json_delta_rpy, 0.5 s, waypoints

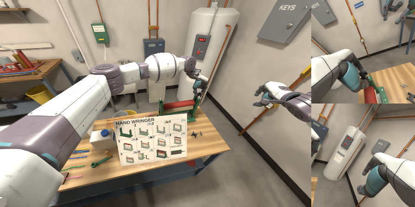R 654 -466 355, 45 -12 -88, 85 -23 47, 23, tips 22 28 153, 22 89 155, 9 54 92. L 781 -199 262, -16 -9 -98, -52 85 0, 14, tips 22 -35 153, 23 -83 154, 9 -56 79. Base. Camera 142 13 727, 71 12 -69, 16 -99 0

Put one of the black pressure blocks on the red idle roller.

{"right": {"position": {"x": 0.1, "y": -0.1, "z": 0.1}, "grip": 0.20, "thumb": {"thumb_x": -0.2, "thumb_y": 0.2, "thumb_z": 0.0}, "index": {"index_x": 0.2, "index_y": -0.1, "index_z": 0.0}, "middle": {"middle_x": 0.0, "middle_y": 0.5, "middle_z": -0.3}}, "left": {"position": {"x": 4.1, "y": -0.4, "z": -4.0}, "rotation": {"roll": -0.5, "pitch": -0.1, "yaw": -1.0}, "grip": 0.00, "thumb": {"thumb_x": 1.8, "thumb_y": -26.4, "thumb_z": -8.3}, "index": {"index_x": 3.7, "index_y": 25.0, "index_z": -7.9}, "middle": {"middle_x": 0.0, "middle_y": -0.1, "middle_z": 0.0}}, "base": {"forward": -0.1, "left": 0.1, "turn_left": 0.0}}
